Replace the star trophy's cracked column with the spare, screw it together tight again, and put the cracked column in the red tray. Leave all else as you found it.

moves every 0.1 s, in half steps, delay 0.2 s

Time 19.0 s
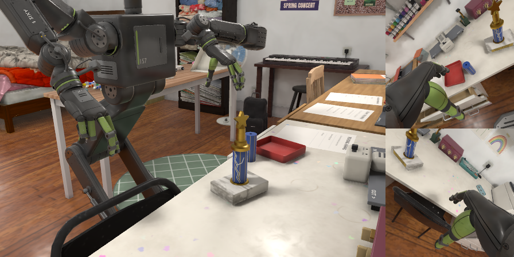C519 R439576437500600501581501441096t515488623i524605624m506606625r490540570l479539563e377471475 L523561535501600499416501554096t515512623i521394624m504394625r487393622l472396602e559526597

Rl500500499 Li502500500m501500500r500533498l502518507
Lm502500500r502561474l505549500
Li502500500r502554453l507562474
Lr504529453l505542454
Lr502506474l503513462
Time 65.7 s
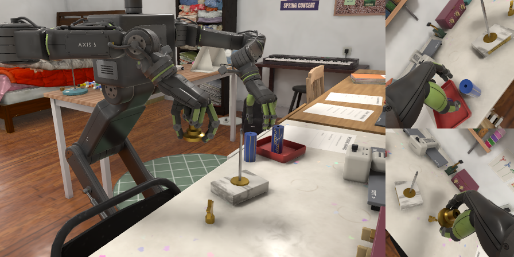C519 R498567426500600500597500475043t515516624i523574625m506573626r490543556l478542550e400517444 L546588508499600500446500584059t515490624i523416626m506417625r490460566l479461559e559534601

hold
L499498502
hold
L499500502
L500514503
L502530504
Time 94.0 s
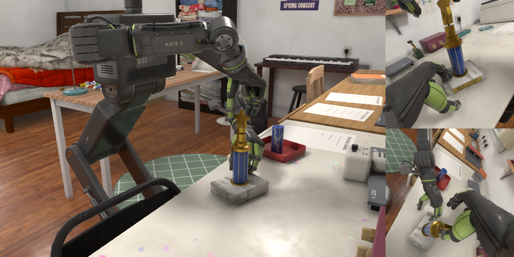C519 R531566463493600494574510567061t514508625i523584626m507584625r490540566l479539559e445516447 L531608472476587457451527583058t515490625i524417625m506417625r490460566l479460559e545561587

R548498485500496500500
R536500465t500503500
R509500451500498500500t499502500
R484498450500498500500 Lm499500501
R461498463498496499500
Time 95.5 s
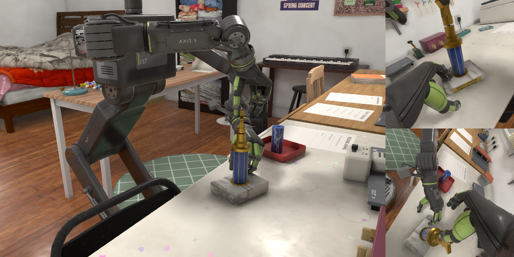C519 R536566467491599491569512572063t515506624i523584626m507584625r490540566l479539560e453517451 L530608472476587457451527583058t515490625i524417625m506416625r490460566l479460559e546561587

R503500448500498500500t499502500
R477498453500498500500e492496494
R458498466500496500500t498500500
R446498490
R446498515498498499500
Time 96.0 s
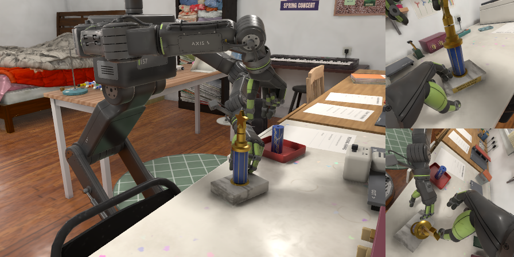C519 R538566456491599491567512573058t516511624i523584626m507584625r490540566l479539560e454517451 L531608472475587457451527583058t515490625i524417625m506416625r490460566l479460559e546561587

R461498538500498500500t500498500
R483498553500498500500
R510500554500496500500t501497500 Lm499501501
R533498545t502499500
R548498524502498501500e551494523
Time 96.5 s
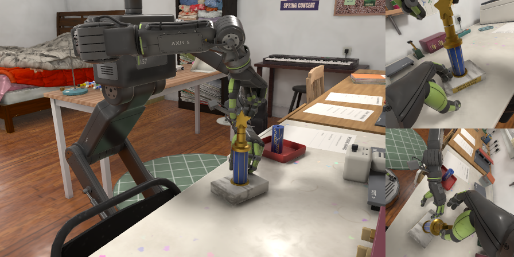C519 R529566463492599491565512575060t513509624i523584626m507584625r490540566l479539560e446517448 L530608472476587457451527583058t515490625i524417625m506416625r490460566l479460559e546561587

R552498499
R543498473500498500500t501503500
R523500457498496499500t500503500
R495498449498496499500t499502500
R473498454
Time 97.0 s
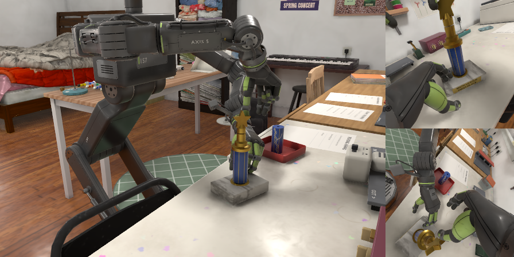C519 R540566463492599491563512577060t517509624i523584626m507584625r490540566l479539560e458517454 L531608472475587457451527583058t515490625i524417625m506417626r490460566l479460559e545561587

R453500472500498500500t498499500
R444500496500496500500t499498500
R451498522e447496477
R465498543500498500500t500497500e466492485
R491498555t501497500 Lm500499500
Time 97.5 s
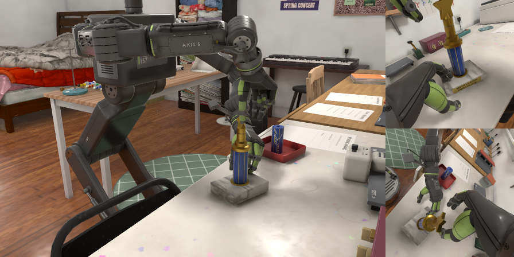C519 R531567456493599490561512578058t514512624i523584626m507584625r490540566l479539560e447518448 L531608472476587457451527583058t515490625i524417625m506417626r490460566l479460559e545561587

R515498554500498500500t501498500 Lm500499500
R538496539500496500500t502499500
R550500518t502501500
R549500491500498500500 Lm500501501
R538498469500496500500t500504500
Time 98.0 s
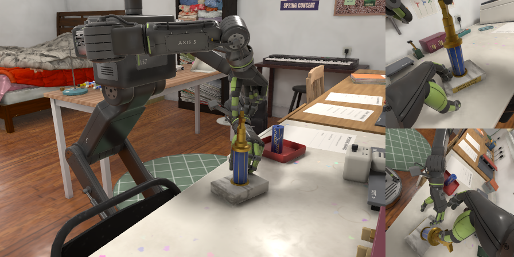C519 R533566467493599490559512580063t515506624i523584626m507584625r490540566l479539560e453517451 L530608472476587457451527583058t515490625i524417625m506416625r490460566l479460559e546561587

R515498453 Lm499501501
R492498450500498500500
R465498458500498500500t498500500e473496486
R449498477
R445498504498496499500
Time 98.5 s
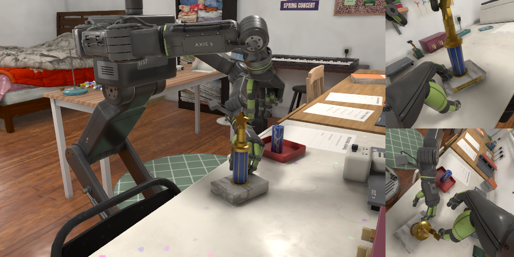C519 R538567457492599490557512581058t516511624i523584626m507584625r490540566l479539560e456518453 L531608472475587457451527583058t515490625i524417625m507416625r490460566l479460559e546561587

R452500528t500498500
R472498547500498500500t501497500
R496498556502498501500
R523500550
R543500535500496500500t502500501e549494522 Lm499501501
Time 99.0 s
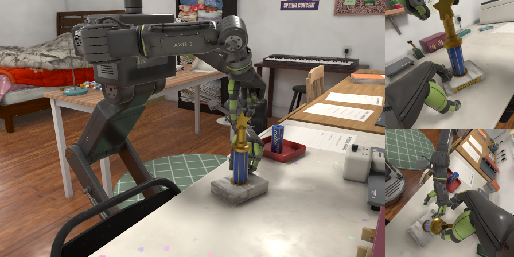C519 R528567462493599490555512583060t513509624i523584626m507584625r490540566l479539560e447518448 L530608472476587457451527583058t515490625i524417625m506416625r490460566l479460559e545561587

R551498511t502502501
R549496488500498500500
R532498474500498500500t500504500
R514498467501496498500
R513496469504498495500t498500499
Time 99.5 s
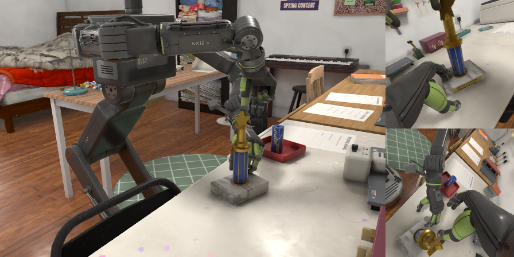C519 R539567466493599490553512584060t517509625i523584626m507584625r490540566l479539560e459518454 L530608472475587457451527583058t515490625i524417625m506416625r490460566l479460559e546561587

R518496471508500494500
R504498464t497498500
R481498456t499499500
R458496463t500499500
R445496478501500498500
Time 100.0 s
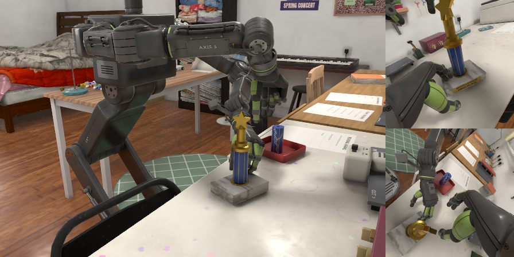C519 R541566456496600494552507585059t515510624i523584626m507584625r490540566l479539560e461519456 L531608472475587457451527583058t515490625i524417625m506417625r490460566l479460559e546561587

R444500496507500495500e440506466
R452502508511500493500e439508471
R471502510508500496500
R489500507504500498500
hold
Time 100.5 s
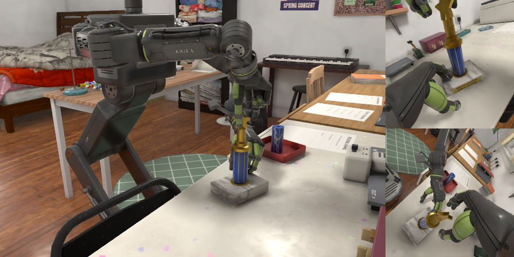C519 R529567453500600499552501585060t515509624i523584626m507584625r490540566l479539560e447521448 L530608471476587457451527583058t515490625i524417625m506417625r490460566l479460559e545561587

hold
hold
hold
R499498502500496500500t500505500i500496500m500495500
R499498502500494500500
R500498503500494500500t500505500m500495500
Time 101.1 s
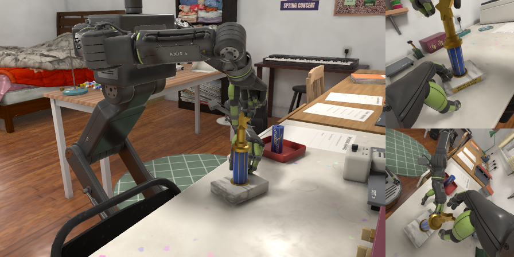C519 R528567454500600500552500585059t515509624i523584626m507584625r490540566l479539560e447521448 L530608472476587457451527583058t515490625i524417625m506417625r490460566l479460559e545561587

R500498503500494500500t500504500i500495500m500495500
R499498502500494500500t500504500m500495500
R499498502500494500500t500504500i500495500m500495500 Lm500501501
R499498502500494500500t500504500i500494500m500495500
Rt500504500i500494500m500495500
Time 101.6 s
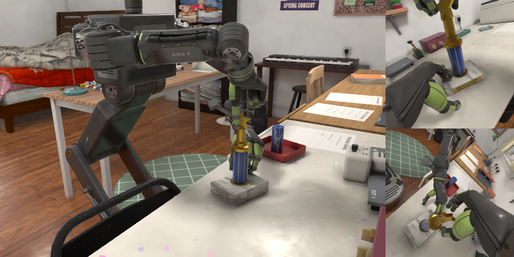C519 R528567454500600500547500588044t515517624i523577626m507575625r490540566l479539560e448522449 L530608472476587457451527583058t515490625i524417625m506417625r490460566l479460559e545561587

R500498503499496502500t500504500i500493500m500495500
R499498502499496502500t500504500i500493500m500495500
R499498502500496500500t500504500i500493500m500495500
R499498502498496499500t500504500i500493499m500495500
R500498503500496500500t500504500i500493499m500495500
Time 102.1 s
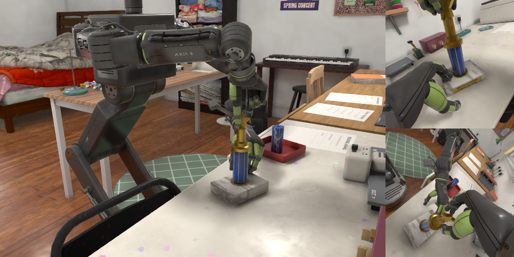C519 R528567454499600500543500590029t515523624i523566626m507567625r490540566l479539560e450521449 L531608472476587457451527583058t515490625i524417625m507417625r490460566l479460559e545561587

R499498502500496500500t500505500i500494500m500495500 Lm499500500
R499498502t499505500i500496500m500495500
Rt499505500i500495500m500495500
R499498502500498500500t500505500i500500499m500494500
R499498502500500500500t500505500m500499500
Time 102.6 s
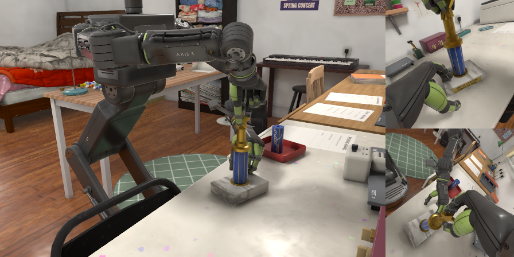C519 R528567454500600500541500591014t515529624i524558626m507559626r490540566l479539560e451521450 L531608472475587457451527583058t515490625i524417625m507416625r490460566l479460559e545561587

R499498502500516500500t500505500i500501500 Lm498501501
R497498500500534500500t500505500
R497498500500556500500t500505500i500501500
R499500502500572500500t500501500i500499500m500497499e432488475
R499500502500580500500t502514494i499492497m499489495r500500498l500500499
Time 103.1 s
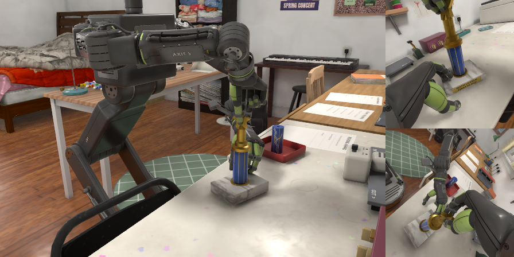C519 R528567454500600500555500583008t515536625i524559626m507559626r490540566l479539560e444522447 L530608472475587457451527583058t515490625i524417625m506416625r490460566l479460559e545561587

R499500502500582500500t504528487i497485494m498482491r500500497l500500497
R499500502500582500500t506536480i496483492m498477487l501500497 Lm500501501
R499498502500580500500i497484493m498478488r500500497e470468496
R500498503501578498500r500500497l501501498
R500498503503578500500l501500498
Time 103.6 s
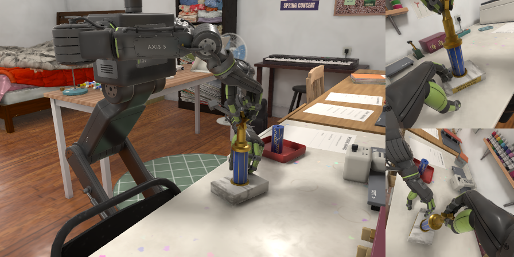C519 R528567454499600500597501525003t513539624i521556624m505558626r490540563l479539557e430515443 L530608472476587457451527583058t515490625i524417625m506416625r490460566l479460559e545561587

R500498503502580501500i497486493r500500497l500500498
R500498503500582503500e529476508
R500498503500582500500t509535481i496488494m496477487r500501497l500500498
R499498504500582500500
R500498503502584501500t511535481r500501498l500501498e562484519
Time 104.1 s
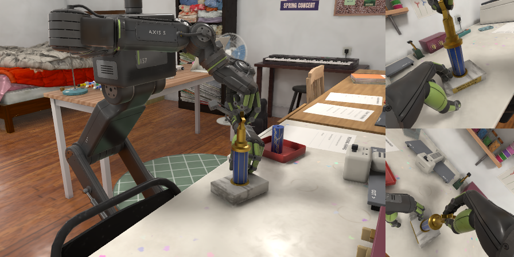C519 R528567454500600500589500455003t512539623i525552623m509560626r490540559l479540554e433509445 L531608472476587457451527583058t515490625i524417625m506417625r490460566l479460559e545561587

R500498503502582501500
R499498502502570501500i497489495m496475486r500501499
R497498503502552501500
R497498503500532500500t514535481m496474485r499501499l500501499
hold
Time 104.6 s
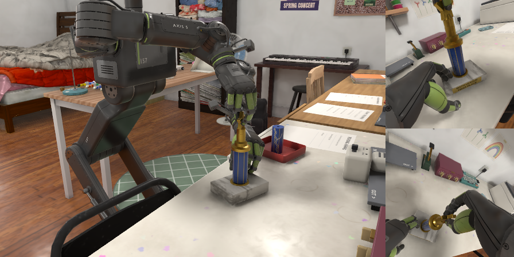C519 R528567454500600500541500409003t509539623i522552623m509561626r490542557l478541552e447507449 L531608471475587457451527583059t515490625i524417625m507416626r490460566l479460559e545561587

Rt517535481m496473485r500501499 Lm499502500
Lm499503500
Rt515530485i499491496m496476487
Rt507514496i500496499m498489496
Rt500499500i500501500m499501500r499500500
